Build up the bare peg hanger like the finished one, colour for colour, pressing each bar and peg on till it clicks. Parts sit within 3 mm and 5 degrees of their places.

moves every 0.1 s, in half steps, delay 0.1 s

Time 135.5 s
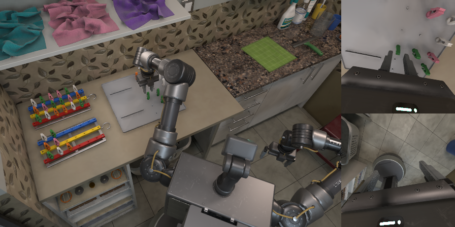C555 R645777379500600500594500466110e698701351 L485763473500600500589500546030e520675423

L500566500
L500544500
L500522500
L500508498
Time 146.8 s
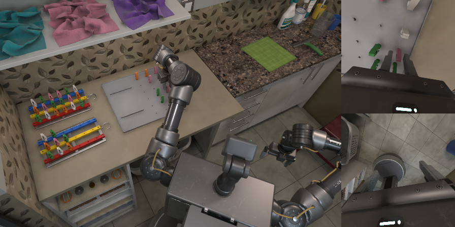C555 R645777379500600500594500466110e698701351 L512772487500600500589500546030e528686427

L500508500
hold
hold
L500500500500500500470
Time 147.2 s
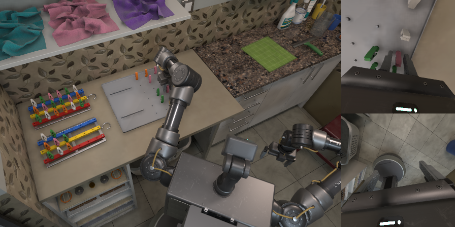C555 R645777379500600500594500466110e698701351 L512775487500600500589500546030e529688428

hold
hold
hold
hold
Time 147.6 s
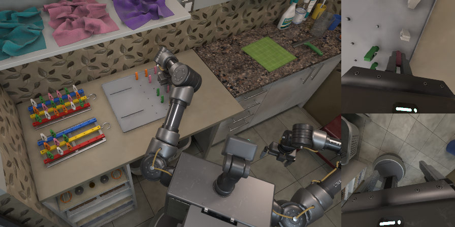C555 R645777379500600500594500466110e698701351 L512775487500600500589500546011e529688428

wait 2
L500490498
L498478498
L488458494
L476440487
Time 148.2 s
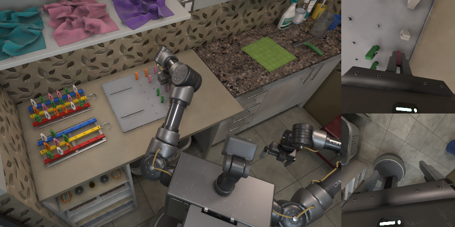C555 R645777379500600500594500466110e698701351 L512774487500600500589500546011e529687427

L461428477500494500500
L447430467500486500500e477444471
L429452458500476500500
L417478452500470500500
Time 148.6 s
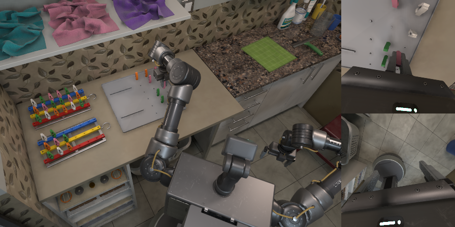C555 R645777379500600500594500466110e698701351 L505760483500600500587500550011e525678423

L407498448498466500500
L401506445498464502500
L397506441500462502500
L398506439500460502500e464484497
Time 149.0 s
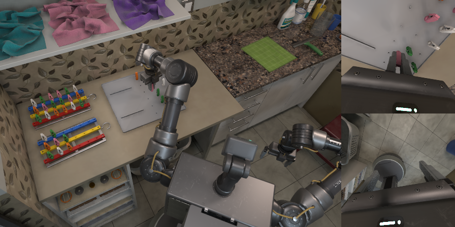C555 R645777379500600500594500466110e698701351 L487758473500600500573500568011e522673420

L398504439500460500500
L397506441498462500500
L397506443500462500500
L399506443500462500500
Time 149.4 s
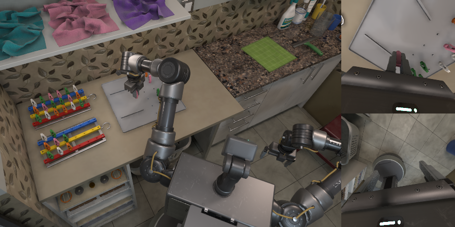C555 R645777379500600500594500466110e698701351 L467759460500600500552500585011e513670420

L397506441500462502500
L398506439498462502500e430492500
L397506441498462500500
L397504441500460500500
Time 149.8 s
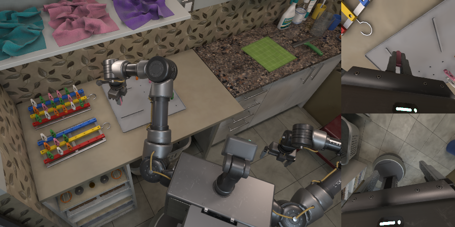C555 R645777379500600500594500466110e698701351 L449760450500600500531500595011e500669421

L397506441500462502500
L399506441500462502500
L399506441500462500500
L397506441500460500500e409500474
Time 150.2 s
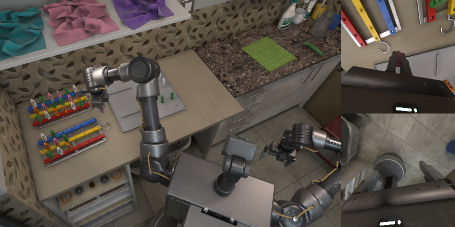C555 R645777379500600500594500466110e698701351 L426761436500600500501500600011e484669419

L397506441500462500500e411502468
L399504441500462502500e411506466
L399504441500462502500e413510462
L399504443500462502500e411510456
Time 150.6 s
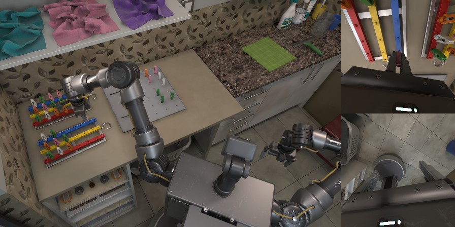C555 R644777379500600500594500466110e698701351 L406763424501600500474500597011e465669412

L403508443500464500500
L413508450500468500500
L439516464500480500500
L463522479
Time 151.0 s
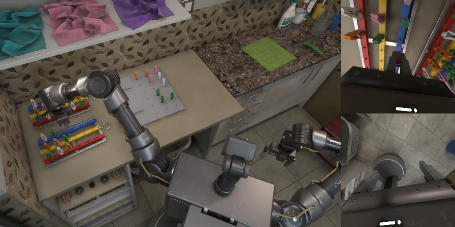C555 R644777379500600500594500466110e698701351 L386764413501600500451500587011e448672403

L484516492
hold
hold
hold
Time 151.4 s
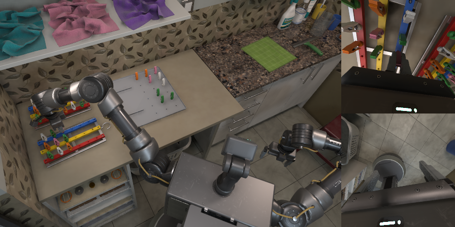C555 R644777379500600500594500466110e698701351 L381767410500600500448500585011e443675401

hold
L500504500
L500510500
L500520500
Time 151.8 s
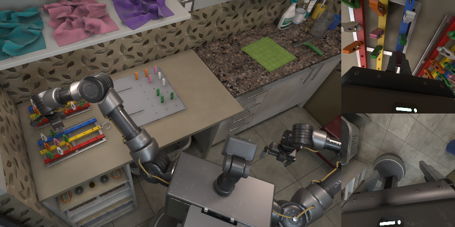C555 R645777379500600500594500466110e698701351 L381767410500600500448500585011e443675401

L500526500
L500532500
L500538500
L500536500
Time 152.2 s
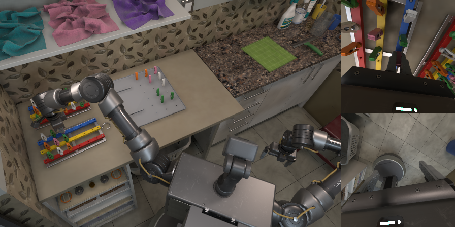C555 R645777379500600500594500466110e698701351 L382769410500600501448499585011e442677402

L500528500
L500512500
L500498500
L500494500
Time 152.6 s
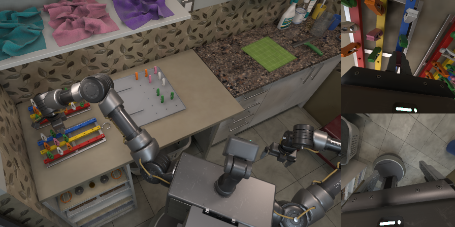C555 R645778379500600500594500466110e698701351 L381770410499600501448499585011e442677403

hold
L500494500500500502500
hold
hold
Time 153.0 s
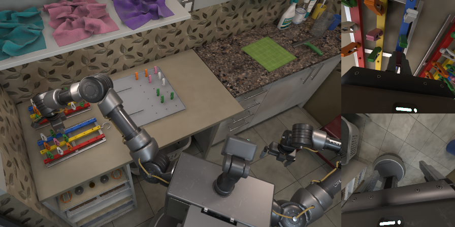C555 R644777379500600500594500466110e698701351 L381770410500600500448500585011e443677402

hold
L500498500
L500500500500500500519
hold
